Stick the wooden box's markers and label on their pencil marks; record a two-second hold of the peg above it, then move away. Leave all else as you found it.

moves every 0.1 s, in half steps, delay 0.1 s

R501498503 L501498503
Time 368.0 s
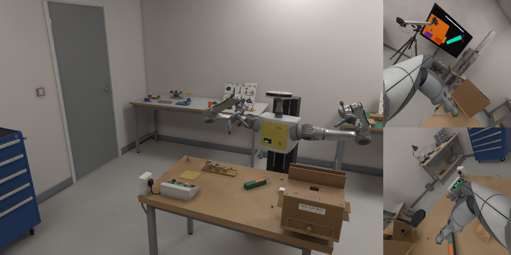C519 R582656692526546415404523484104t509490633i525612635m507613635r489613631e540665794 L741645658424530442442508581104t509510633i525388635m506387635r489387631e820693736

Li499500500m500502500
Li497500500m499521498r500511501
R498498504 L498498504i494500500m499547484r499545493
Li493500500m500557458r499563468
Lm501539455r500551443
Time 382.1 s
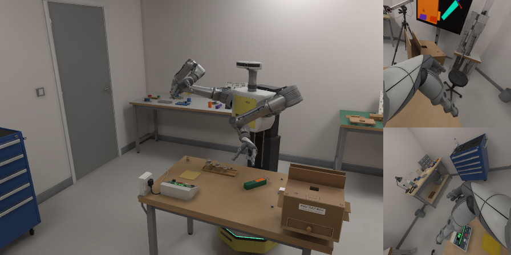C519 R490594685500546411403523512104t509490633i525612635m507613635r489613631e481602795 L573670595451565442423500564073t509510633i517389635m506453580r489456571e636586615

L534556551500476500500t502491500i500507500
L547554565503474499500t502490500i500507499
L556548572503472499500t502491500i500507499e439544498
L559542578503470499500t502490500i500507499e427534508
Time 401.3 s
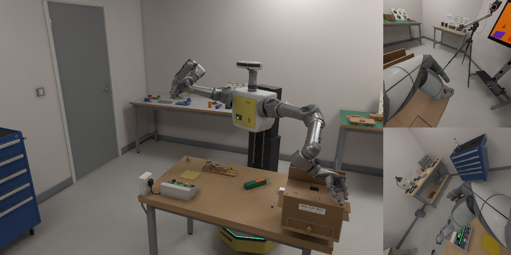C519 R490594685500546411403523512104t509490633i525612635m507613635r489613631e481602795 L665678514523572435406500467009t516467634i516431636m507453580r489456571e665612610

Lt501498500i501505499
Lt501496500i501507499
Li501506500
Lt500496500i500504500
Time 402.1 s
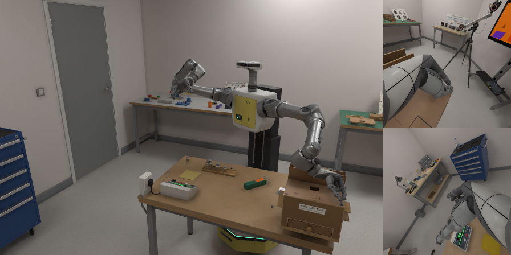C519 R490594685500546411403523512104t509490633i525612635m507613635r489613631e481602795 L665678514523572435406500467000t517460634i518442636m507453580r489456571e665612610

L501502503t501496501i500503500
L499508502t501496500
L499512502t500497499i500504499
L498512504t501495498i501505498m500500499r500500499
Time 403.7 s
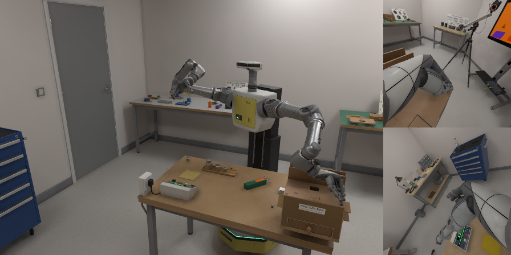C519 R490594684500546411403523512104t509490633i525612635m507613635r489613631e481602795 L665677514523572435406500467000t517457634i518445635m507453575r489456567e664613610

L500434504t501488496i502511496r500499498
L501426503t501487495i502513495m500500498
L501414503t500498499i499499500m500500501r500501500
L501412503t501495499i500500501m500500503r500501503
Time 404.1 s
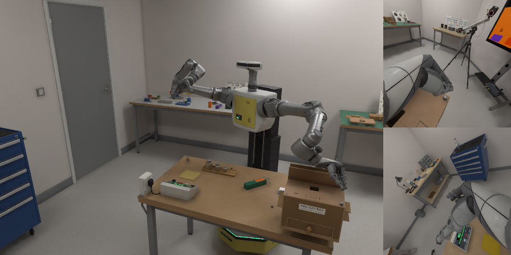C519 R490594685500546411403523512104t509490633i525612635m507613635r489613631e481602795 L665662514523572435406500467000t517458635i518447635m507453573r489455565e667607612

L501418503m500500504r500501504
L501432503t501492498i501505498
L501446503t501493498i501506498m500500499r500500499
L501466503t501494498m500500498
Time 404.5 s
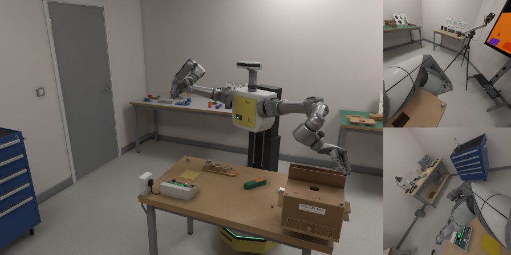C519 R490594685500546411403523512104t509490633i525612635m507613635r489613631e481602795 L665645514523573435406500467000t517456635i518444636m507453577r489456569e669601614

L501486503i501505498m500500497r500499497
Lt501495498
hold
Li501505499
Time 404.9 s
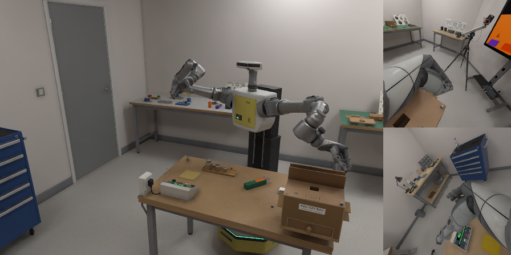C519 R490594685500546411403523512104t509490633i525612635m507613635r489613631e481602795 L665643514523572435406500467000t517456634i518444635m507453574r489455566e669600614

B500499500
Lt501496499 B500494500
B501488500
B502481500
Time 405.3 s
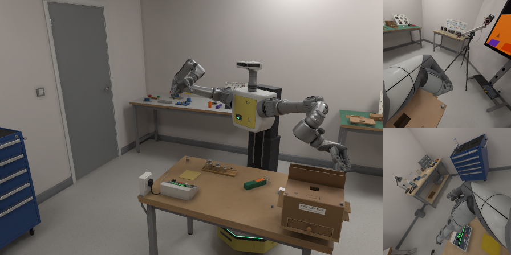C519 R490594685499546411403523512104t509490633i525612635m507613635r489613631e480602796 L665644515523572435406500467000t517456634i519444636m507453574r489455566e668600615

B502475500
Li500504498 B503469500
B503464499
B503459499
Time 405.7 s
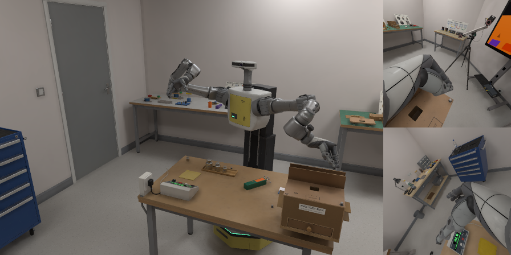C519 R481594695499546411403523512104t509490633i525612635m507613635r489613631e473603805 L656643525523572435406500467000t517456635i518444636m507453574r489455566e661600623

Lt501496498 B504454500
Li501504499 B505449500
B505444499
B505440499
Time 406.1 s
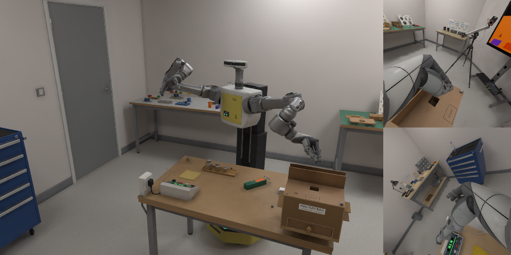C519 R468594712499546411403523513104t509490633i525612635m507613635r489613631e460602820 L642643541523572435406500467000t517456634i518444636m507453574r489455566e648600639

Li501503499 B505437499
B505434499
B505432499
B506430500
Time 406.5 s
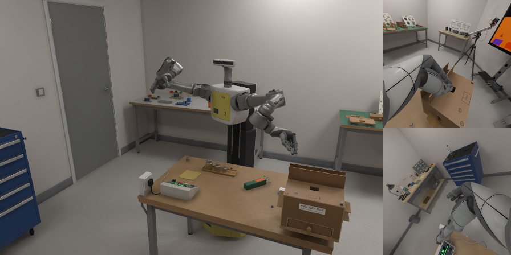C519 R449594735499546411403523513104t509490633i525612635m507613635r489613631e443602842 L623643563523572435405500467000t517456634i519443636m507453574r489455566e630600660

B506429500
Lt501497499 B506428499
B506429499
B506430499
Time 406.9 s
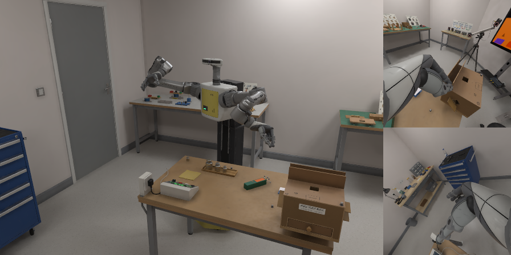C519 R429594759499546411404523513104t509490633i525612635m507613635r489613631e423602867 L603643587523572435405500468000t517456634i519443636m507453574r489455566e610600685

B506431499
B506432499
B505434500
B505437500
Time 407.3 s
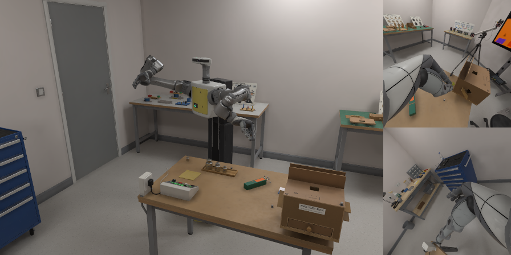C519 R410594783499546411404523513104t509490633i525612635m507613635r489613631e403602891 L583643611522572435405500468000t517456634i519444636m507453574r489455566e590600708

B505441499
B505444499
B504448500
B504454500
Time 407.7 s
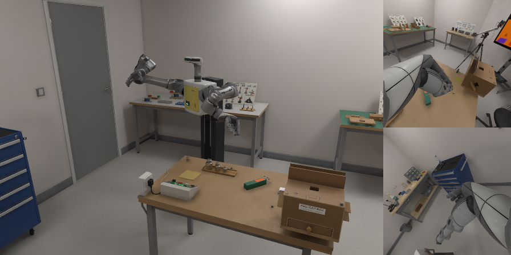C519 R393594804499546411404523513104t509490633i525612635m507613635r489613631e386602912 L566643631522572434405500468000t517456634i519444636m507453574r489455566e572600729

B503458499
B503464499
B503470500
L502498501 B502476500
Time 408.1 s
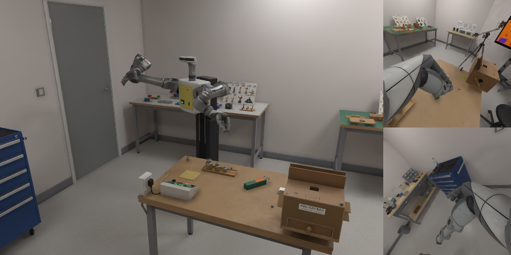C519 R382594818499546411404523513104t509490633i525612635m507613635r489613631e374602926 L554643645522572434405500468000t517456634i519444636m507453574r489455566e560600744

B501482500
B501488500
B501494500
hold
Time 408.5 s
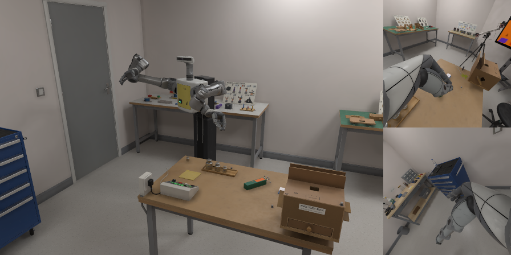C519 R377594823499546411404523513104t509490633i525612635m507613635r489613631e369602933 L550642651522572434405500468000t517456634i519444636m507453574r489455566e555600750

hold
hold
hold
hold
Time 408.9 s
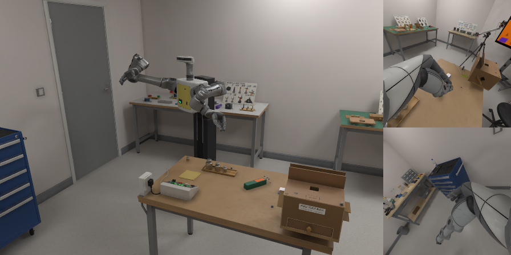C519 R377594823498546411404523513104t509490633i525612635m507613635r489613631e369602933 L550643650522572435405500468000t517456634i519444636m507453574r489455566e555600750

hold
hold
hold
L508504534
